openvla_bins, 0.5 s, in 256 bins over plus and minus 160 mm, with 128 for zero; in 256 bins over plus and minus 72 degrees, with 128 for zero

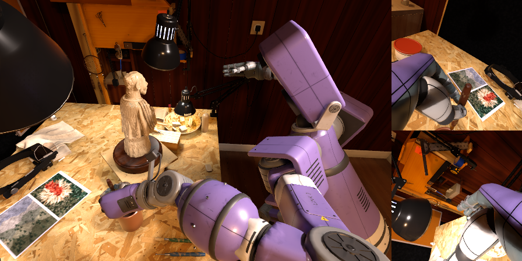R 135 -242 813, -99 14 -7, -12 -37 92, 96, tips 15 -12 123, 21 106 124, 4 106 125, -13 107 122. L -224 159 551, -48 1 88, 78 -44 43, 0, tips 15 -36 124, 16 -56 126, 6 -45 63, -10 -43 56. Camera 1550, 4 -76 -65

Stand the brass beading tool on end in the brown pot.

128 128 128 128 128 128 255 128 128 128 128 128 128 128 128 128 128 128 128 131 139 131 133 135 127 1 128 133 130 127 123 130 128 128 129 128 128 128
